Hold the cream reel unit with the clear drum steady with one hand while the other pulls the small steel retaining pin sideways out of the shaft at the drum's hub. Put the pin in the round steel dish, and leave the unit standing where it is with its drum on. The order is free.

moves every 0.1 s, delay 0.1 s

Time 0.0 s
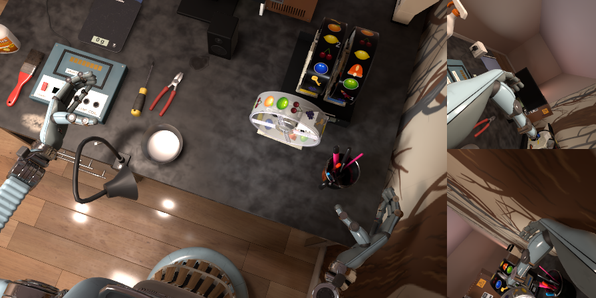C575 R587756284470497595595504530108t516523626i525655627m507655627r489656622l472656603e537744162 L417755351598490519518488402108t516477626i525345627m507345627r489344622l472344603e366725240

hold
Li499500500m500502500
Li497500500m499522502r500512503l500503502
Li494500500m498556491r499548501l502530515
Li493500500m500572471r500579478l507571508
Lm502559455r501575450l509587472
Li497500500r502542453l504559448
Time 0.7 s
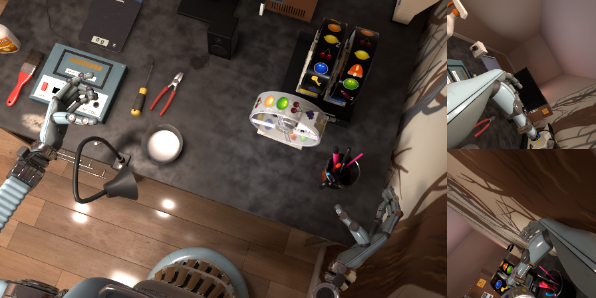C575 R587756284470497595595504530108t516523626i525655627m507655627r489656622l472656603e537744162 L417755351598490519518488402079t516478626i517345627m506420600r489424601l478417610e366725240

Lr501513472l502523458
Lm500503494r501502492l501503482
Ll502500497
Lm500501499r501500498l502500497
hold
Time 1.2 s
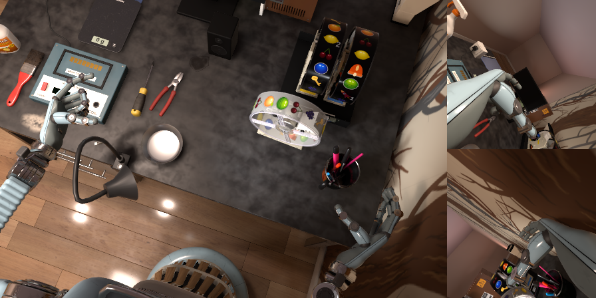C575 R587756284470497595595504530108t516523626i525655627m507655627r489656622l472656603e537744162 L417755351598490519518488402073t516477626i516345627m507431582r491436572l480439567e366725240

Ri499500500m499492501r500498501 Ll501500497
Ri496500500m498465500r499479504l501490507 Ll501500497
Ri493500500m499429479r500432491l504453517
Ri493500500m501430461r501419466l508417496 Ll500500498
Rm502454458r501437449l507421461
Rr502474464l503455448
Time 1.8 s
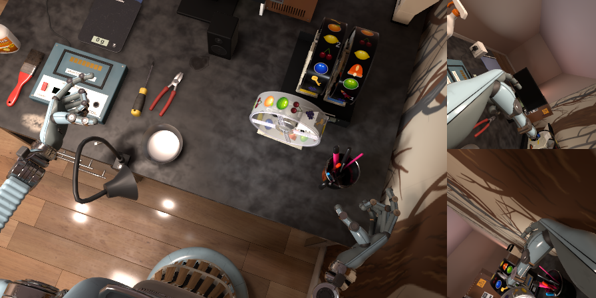C575 R587756284470497595595504530076t516522627i517655627m506575593r489571592l479572601e537744162 L417755351598490519518488402073t516477626i516345627m507431582r491437572l479439563e366725240

Rm501495490r501492481l500490465
Rm500498496r501498494l501498488
Rr501498496l501500497
Rr500499497l501500497
R497497502500500498500t500507501i500488500r500500498l501500496 L495502499500502500500t500492501i500512500
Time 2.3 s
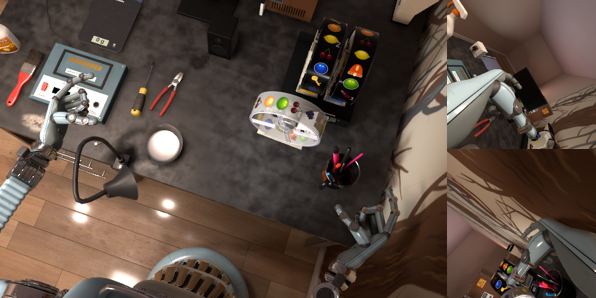C575 R587756284470497595595504530072t516523626i517655627m507569582r491563573l479561566e537744162 L417755351598490519518488402073t516477626i516345627m507431582r491437572l479439563e366725240

R490493505499500494500t500512500 L485505497499505500500t500490502
R483489508498500489500i500488500 L474509495499508500500t500489500i500511500
R477485511497501485500t500510500i500488500 L465512493498511500500t500493499
R475484513497501484500t500509501i500488500 L462513490498512501500t500496499
R475483513497500484500i500488500 L462512488499512501500t500499500
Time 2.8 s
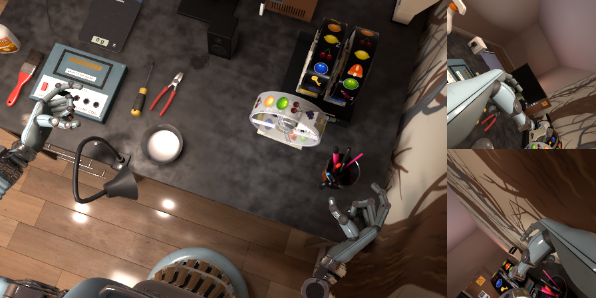C575 R578751288472507596595487529050t516537627i517637627m507569581r491563572l479561563e530746165 L404759347599490506504486401054t516465627i516358627m507431582r491437572l479439563e362718246

R475483513497500484500i499488500 L465511483501512501500
R475483513497500484500t500505498i499488500e487505508 L468509478502511502500t500499500i500502500l501500499
R474483513497500483500t500505500i500488500e497502506 L474506471505508503500t500498502i500508501m500500497r499500498l501500497
R474483512497500483500t500511500i500488500e506501504 L484501464508505503500t500501499i500501500m500500499r499500500l501500500
R475483512497500484500t500512500i500488500e506501505 L494496459511501504500t500498499i500504501m500500499r500500499l500500499
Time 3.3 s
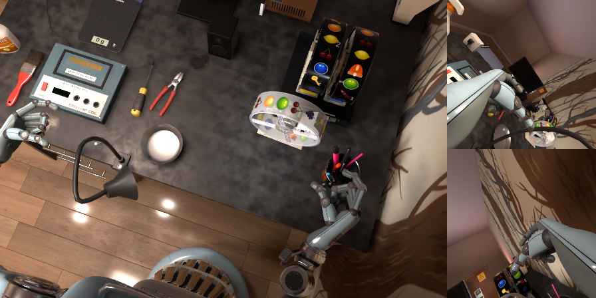C575 R564742296477522595586459530032t516544628i516618627m507569582r491563572l479561563e522750170 L386764335599495488487490401050t516464629i516363628m507431580r491437571l480439562e365718255

R475483512497500484500t499512499i500488500e506502507 L502492457512498504500t500499498i500495499m500500502r500500501l501500501
R474484513497500484500t499512499i500495500e505502508 L507489457513497503500
R474484513496500483500t499512499i500496500e506502509 L511489458513496503500m500500501l501500501
R475483513497500483500t499512500e505502510 L513488460513495503500i500499500
R475484513497500484500t499511499e507503511 L515487460514495503500
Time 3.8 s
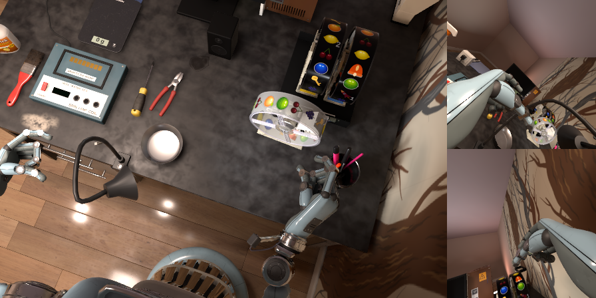C575 R550734303487534593570437533010t517562627i516607627m507570581r491563572l479561563e524751174 L389760311600505493492512401051t516462627i516359627m507431582r491437571l480439563e357713233

R477485511497500486500t499510499e508502510 L514489464512495502500
R482490509497500489500t499505500m500499499r500500499l501500499 L511491473509496501500
R489494506499500493500t499502500i501497500m500499497r500500497l501500497 L507494484506498501500
Rt499501500m500500501r499500500l501500500 L503498494
Rt498500501m500500499r500500501
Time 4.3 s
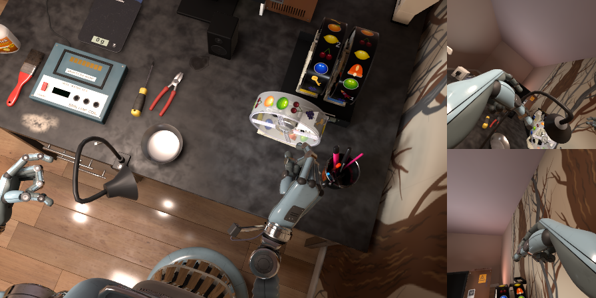C575 R541728307495540592556425536000t518572627i517606628m506568581r491563570l480561561e525752179 L394755297600510501498529404051t516462627i516359627m507431582r491437572l480439563e356710215

R501500500i500498499m501500497r500500498l500500499
Rt498498500i499499500m500501500r500501501l501500500
Rt499500498 L500501500
R500503500e497504500 L500504500e501506499
R500508500e494509500 L501508500e500509499
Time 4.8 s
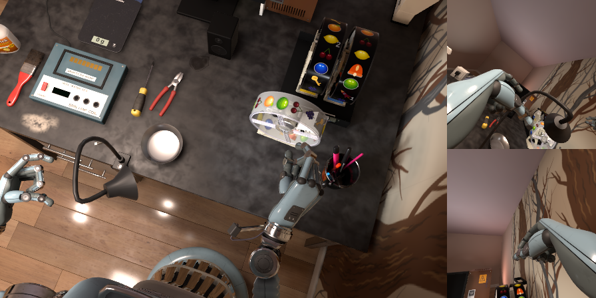C575 R541729308494540592556425536000t518574626i516605628m506568581r491563572l480561562e525753179 L394756297600509501498529404051t516462627i516359627m507431582r491437572l480439563e356711215

R500513499i500499500e494514500 L501512500e499512501
R500516499e494517500 L500516499e499515501
R501520500t499500500e495520500 L500519500e500518501
R501523500e497520500 L500522500e500521502
R500525500e499520499 L500524500e501523503
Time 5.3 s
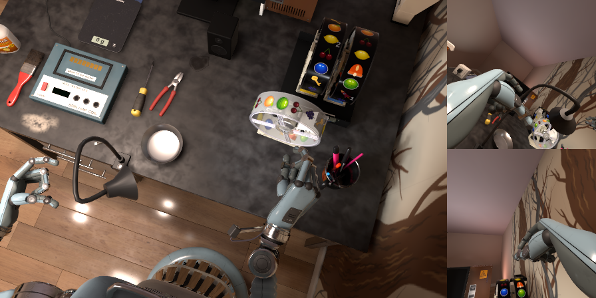C575 R541739307494539592556425536000t517574626i517605628m507568581r491563572l480561562e522762179 L395766297600509501498529404051t516462627i516359627m507431582r491437572l480439563e356720216

R500523500e498520500 L500523500e501522503
R501521500e497520500 L500521500e500520502
R501520500t499500500e497520500 L500520500e500519501
R500520500e497520500 L501520500e500519501
R500520500e497520500 L501520500e500519501
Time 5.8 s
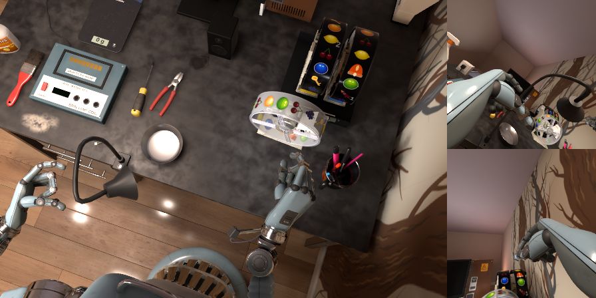C575 R541750308495540592556425536000t517574626i517605628m507568581r491563572l480561562e521771179 L394777297600509501498529404051t516462627i516359627m507431582r491437572l480439563e357730217

R500519500e496520500 L500519500e499518501
R500520500499500500500e497520500 L500520500e500519501
R500520500e497520500 L500519499e500518501
R500519500e496520500 L500518499e499518501
R500520500e497520500 L500520500e500519502
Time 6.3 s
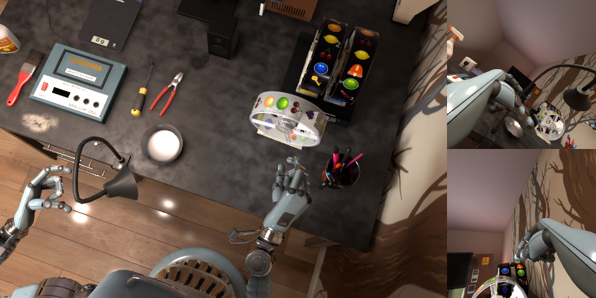C575 R541761308494540591556425536000t517573626i517605628m507568581r491563572l480561562e520782179 L395788297600509501498529404051t516462627i516359627m507431582r491437572l480439563e357740217

R501520500e497520500 L500520500e500519502
R501519500e496520500 L500519500e500518501
R500520499e498520500 L501520500e500519501
R500522499e499520500 L501521500e501520502
R500520500e497520500 L500520500e500519502
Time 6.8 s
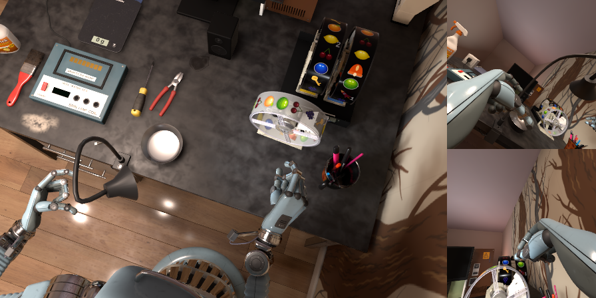C575 R541773307495540591556425536000t517573626i517605628m506568581r491563572l480561562e518793179 L395800297600509501498529404051t516462627i516359627m507431582r491437572l480439563e357751218

R501520500e496520501 L500520500e500519501
R501520500e496520500 L500520500e500519501
R500520500e497520500 L500520500e500519502
R500521500e498520500 L500520500e500519502
R500522500e498520500 L500521500e501519502
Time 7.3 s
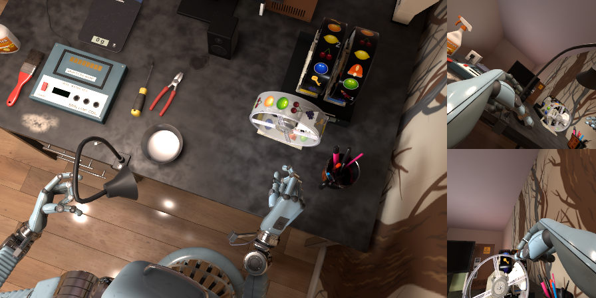C575 R541784308495540591556425536000t517573626i517605628m507568581r491563572l480561562e516805179 L394811297600509501498529404051t516462627i516359627m507431582r491437572l480439563e357762219

R500520500e496519500 L500520500e501519502
R500520500e497519500 L501520500e501518502
R500520500e497519500 L500520500e501518502
R500519500e496519500 L500519500e501518503
R500517500e494519501 L500517500e500516502
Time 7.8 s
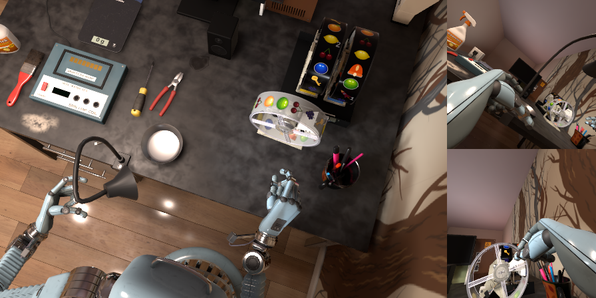C575 R541797308495540591556425536000t517573626i517605628m507568581r491563572l480561562e514817179 L394823297600509501498529404051t516462627i516359627m507431582r491437572l480439563e357774221

R501513500e488519502 L500514500e499513501
R501509499e488514502 L500510500e499509501
R500505499e493506501 L501505499e499505501
Re498501501
R500501500
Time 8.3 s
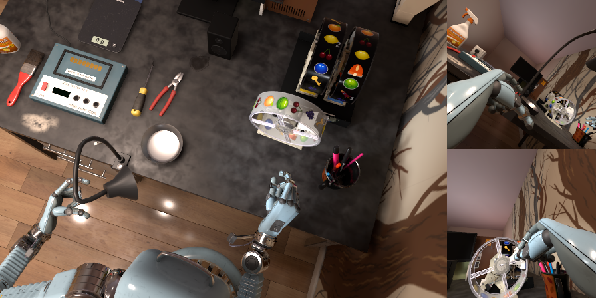C575 R541801307495540591556425536000t517573626i517605628m507568581r491563572l480561562e510823180 L395828297600509501498529404051t516462627i516359627m507431582r491437572l480439563e357778221

hold
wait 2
Le503505495
Le507511488
L500500500e510514484
R501500500500500499500 L501500500e511514485
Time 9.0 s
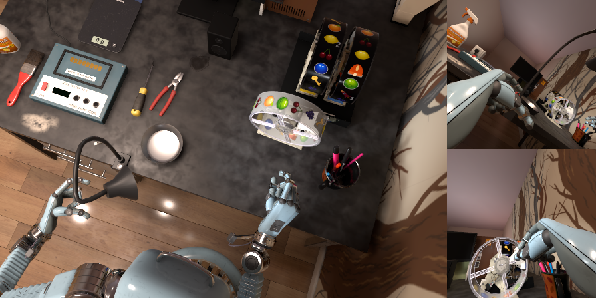C575 R541801307495540591556425536000t517573626i517605628m507568581r491563572l480561562e510823180 L395828297600509501498529404051t516462627i516359627m507431582r491437572l480439563e360782217

R502499499499499496500e506500499 L512500497503498503500e510510483
R504499499498499492500 L525501494505495506500
R506499498496499488500 L539502492507492508500
R507498498495498484500 L548502490509491510500
R507498499494498483500 L551501490510491512500
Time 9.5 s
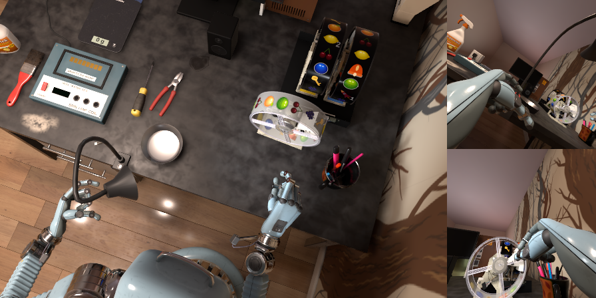C575 R543801307499545589543420541000t517573626i517605628m507568581r491563572l480561562e516823178 L408829295598518510503537407051t516462627i516359627m507431582r491437572l480439563e367787203

R506499499494498483500 L553500491509491513500
R506499499495498483500 L553500494508491513500
R506499500495498484500 L554499497507491513500
R505500501495499484500 L554498501505491513500
R503500501494499483500 L553496505504491514500
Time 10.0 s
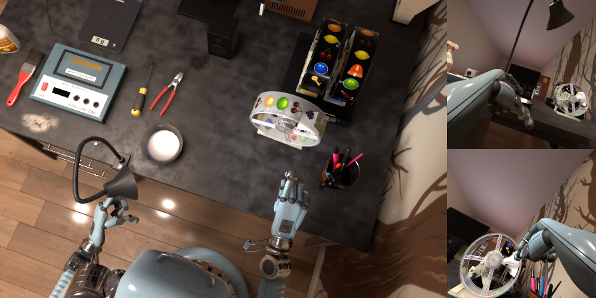C575 R547800306512553584514415551000t517573626i517605628m507568581r491563572l480561562e527822177 L437830293587538531508552415051t516462627i516359627m507431582r491437572l480439563e386795188

R503500502494498483500 L553494510502492515500
R503501503495498483500 L552493515500492515500
R502502505495498483500 L549492520498493514500
R501502505494498484500 L547490524496494513500
R499502506494498484500 L545490528495496512500
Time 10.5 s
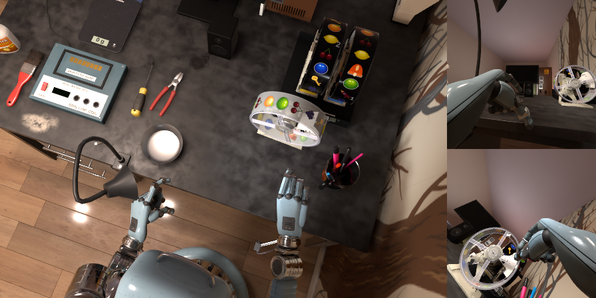C575 R549801308526555580488420559000t517573626i517605628m507568581r491563572l480561562e534821177 L461828300570557543507555417051t516462627i516359627m507431582r491437572l480439563e405804184

R498503507495498483500 L543491532493498511500e526530532
R497503509495498483500 L540492535492501508500e514534549
R496504510494498483500 L538492538490503506500e505535565
R496504511494498483500 L535493541489506504500e493531585
R496504510495498485500 L532494541489508502500e482520596
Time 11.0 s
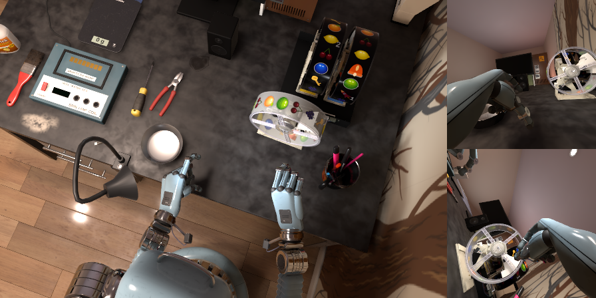C575 R549803312541552575462435566000t517573626i517605628m507568581r491563572l480561562e541822182 L483824318557574536500543410051t516462627i516359627m507431582r491437572l480439563e417821206

R496503507497499490500 L519496528492506501500e486508568
L506498510e494501527
hold
L501500500
hold
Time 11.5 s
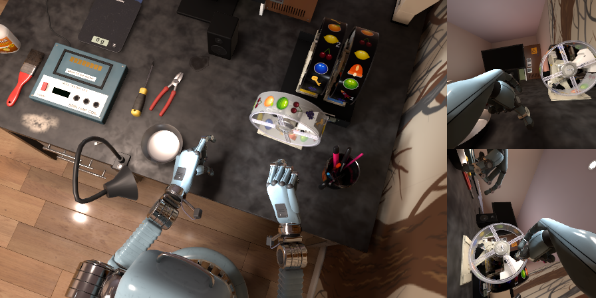C575 R548803315548549573451446568000t517573626i517605628m507568581r491563572l480561562e543822185 L492822329558579522492533406051t516462627i516359627m507431582r491437572l480439563e412826233

R498502503499500497500 L503501505497503499500
R496504507497499493500 L506501510494506499500
R494505511496499489500 L509502516491508498500
R494506513496499486500 L512502519488510497500
R493506514495498485500 L514501523487511497500
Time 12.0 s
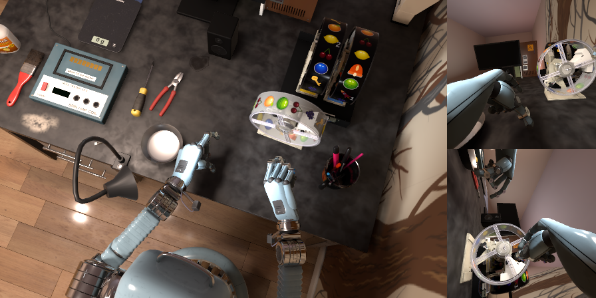C575 R546805318553545571444455570000t517573626i517605628m507568581r491563572l480561562e544823190 L496824334561579508483523404051t516462627i516359627m507431582r491437572l480439563e407824250

R493506514495498485500e503502518 L515500527487512498500
R493507514495498485500 L517499533488511498500
R493507514495498485500 L518498540489510497500
R493506513495498485500 L520495544492507498500
R493507513495499485500 L520494546496503499500
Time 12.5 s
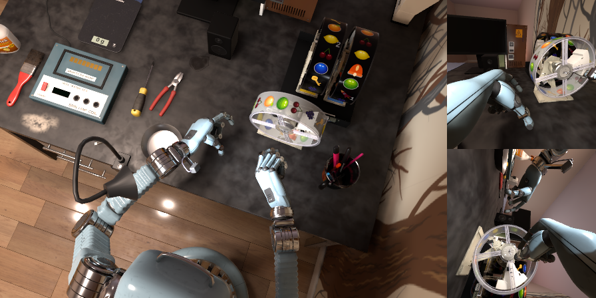C575 R543808325562536570433478571000t517573626i517605628m507568581r491563572l480561562e545823198 L504824348563575479465503406051t516462627i516359627m507431582r491437572l480439563e406815276

R493507513495499485500 L523500542
R493506513495498485500 L527507537
R495505511496498488500 L526512525
R497504508497499492500 L521514512
R497501503499499495500 L512509504
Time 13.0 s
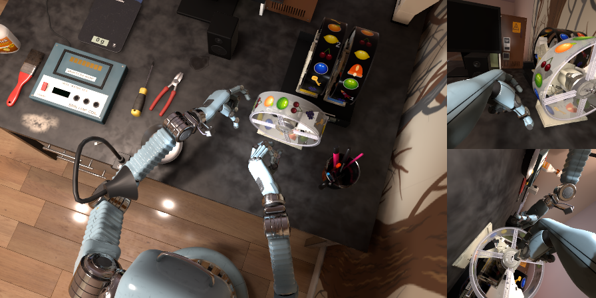C575 R540812333569524569429504570000t517573626i517605628m507568581r491563572l480561562e547823208 L517825369563573474462500408051t516462627i516359627m507431582r491437572l480439563e421806293

L504504500
R500500500500500500500 L501501499
hold
hold
L505505498
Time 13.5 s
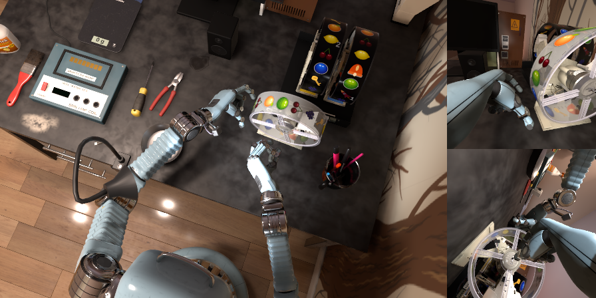C575 R539812334569522569429508569000t517573626i517605628m507568581r491563572l480561562e548823210 L520827370563573475463500407051t516462627i516359627m507431582r491437572l480439563e424806293

L510511497
L515516496
L518519495
L518518494
L515517494
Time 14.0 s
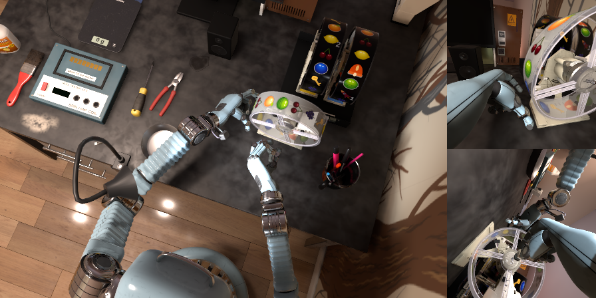C575 R539812334569522569429508570000t517573626i517605628m507568581r491563572l480561562e548823209 L528835368563573475462500407051t516462627i516359627m507431582r491437572l480439563e431808291

L513515495
L512513495
L509510496
L506508497
L503504499
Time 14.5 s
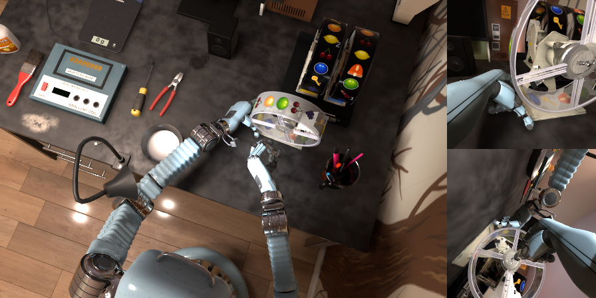C575 R540812334569522569429508570000t517573626i517605628m507568581r491563572l480561562e548823209 L534842365563573475463500407051t516462627i516359627m507431582r491437572l480439563e437809290

L501501499
hold
Lt500495500i500505500
Lt500488501i500512500
Lt500492500i500513500
